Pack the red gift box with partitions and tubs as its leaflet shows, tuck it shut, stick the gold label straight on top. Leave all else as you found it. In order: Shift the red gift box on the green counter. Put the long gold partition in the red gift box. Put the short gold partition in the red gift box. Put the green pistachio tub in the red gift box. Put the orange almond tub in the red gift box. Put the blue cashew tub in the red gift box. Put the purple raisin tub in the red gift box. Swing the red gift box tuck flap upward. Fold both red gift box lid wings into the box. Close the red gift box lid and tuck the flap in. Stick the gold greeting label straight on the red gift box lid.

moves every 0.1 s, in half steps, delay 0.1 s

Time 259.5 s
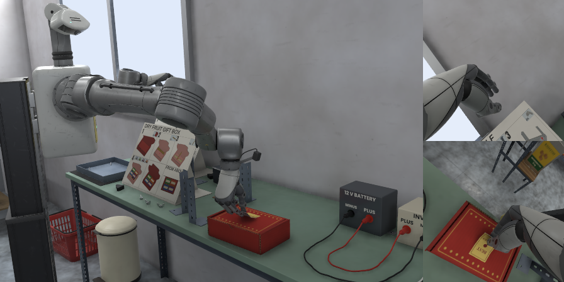C513 R518631576538584538440554441000t518544634i518555635m507549568r488546560e481535504 L457556760560577521428564474024t515469635i525429635m507429635r489457571e322532763

Rt499494500i501500500
R498500498t498490502i500501500
Rt498489502i499500500
Rt498489501
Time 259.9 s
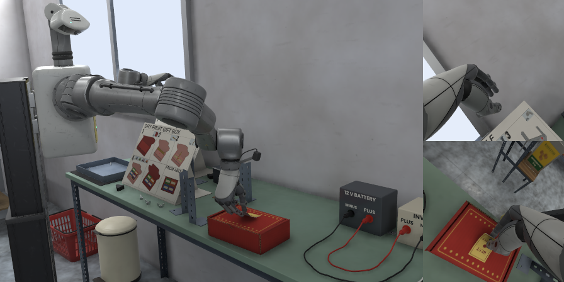C513 R518631576538584538440554441000t516536635i518556635m507549568r488546560e481535504 L457556760560577521428564474024t515469635i525429635m507429635r489457571e322532763

Rt499492500
Rt499492500
Rt499491500
Rt499491500
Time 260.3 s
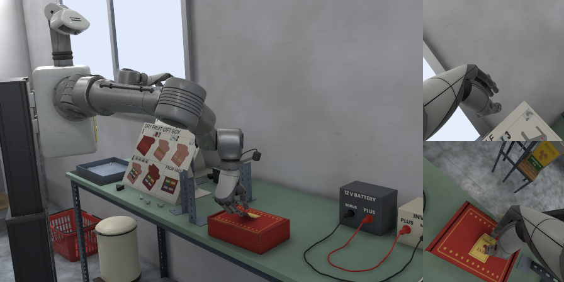C513 R518631576538584538440554441012t514525636i518555635m507549568r488546560e481535504 L457556760560577521428564474024t515469635i525429635m507429635r489457571e322532763

Rt499491500
Rt499492499
Rt499493499
hold
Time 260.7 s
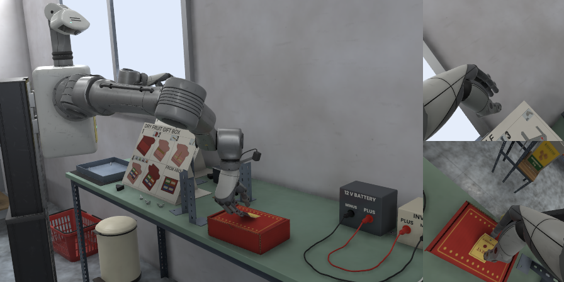C513 R518631576538584538440554441023t512514635i518555635m507549568r488546560e481535504 L457556760560577521428564474024t515469635i525429635m507429635r489457571e322532763

R502498500491500509500
R502498502482500518500
R503498506480500522500t500501500
R505498506478500522500
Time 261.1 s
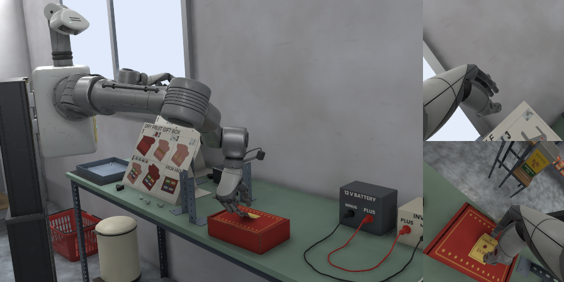C513 R518631576531590531436544437026t512511635i518555635m507549568r488546560e484535508 L457556760560577521428564474024t515469635i525429635m507429635r489457571e322532763

R502498504476500522500
R502498504476500520500
R502500504478500520500
R502502504478500522500e530510562
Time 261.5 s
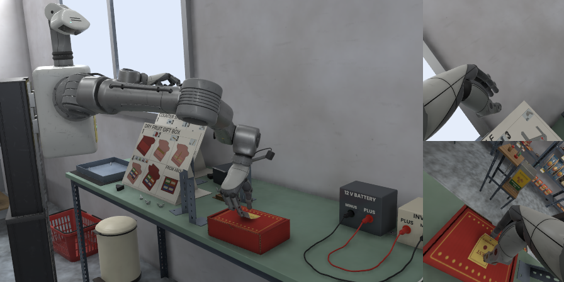C513 R518631576516598515431522431025t512512635i518555635m507549568r488546560e491536519 L457556760560577521428564474024t515469635i525429635m507429635r489457571e322532763

R502502504478500522500
R502500504476500522500
R502502504478500520500
R502502504480500518500
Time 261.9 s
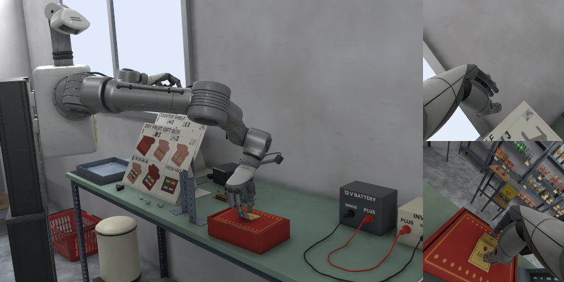C513 R518632577499600499429498430024t512512635i518555635m507549568r488546560e497539532 L457556760560577521428564474024t515469635i525429635m507429635r489457571e322532763

R500502500487500511500
R498500498494500505500
hold
hold
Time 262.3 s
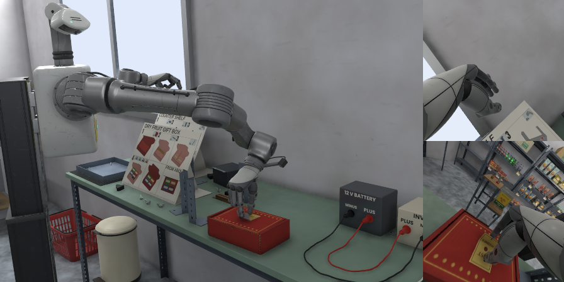C513 R518632577491599491429488431024t512512635i518555635m507549568r488546560e499542539 L457556760560577521428564474024t515469635i525429635m507429635r489457571e322532763

hold
hold
hold
R498504498
